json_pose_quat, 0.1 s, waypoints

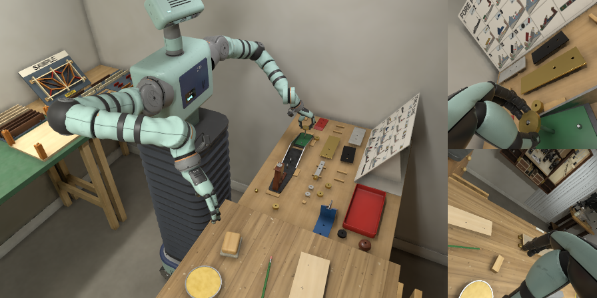R 397 -465 420, 0 0 -100, 87 -50 0, 81, tips 13 -10 103, 18 89 104, 3 90 105. L 397 438 83, -2 2 -100, -88 -48 1, 26, tips 12 -20 104, 20 -59 105, 6 -58 105. Base. Camera 742 -937 1081, -40 66 -63, 87 48 -5
{"right": {"position": [0.397, -0.465, 0.420], "rotation": [0.001, -0.865, -0.502, -0.002], "gripper": 0.081, "thumb": [0.013, -0.010, 0.103], "index": [0.018, 0.089, 0.104], "middle": [0.003, 0.090, 0.105]}, "left": {"position": [0.397, 0.438, 0.083], "rotation": [0.002, -0.861, 0.509, 0.012], "gripper": 0.026, "thumb": [0.012, -0.020, 0.104], "index": [0.020, -0.059, 0.105], "middle": [0.006, -0.058, 0.105]}, "base": [0.000, 0.000, 0.000]}

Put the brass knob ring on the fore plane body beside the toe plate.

{"right": {"rotation": [0.001, -0.865, -0.502, -0.003]}, "left": {"position": [0.398, 0.436, 0.081], "rotation": [0.008, -0.858, 0.512, 0.038], "gripper": 0.011, "thumb": [0.014, -0.031, 0.102], "index": [0.019, -0.051, 0.104], "middle": [0.005, -0.053, 0.104]}, "base": [0.000, -0.001, 0.000]}
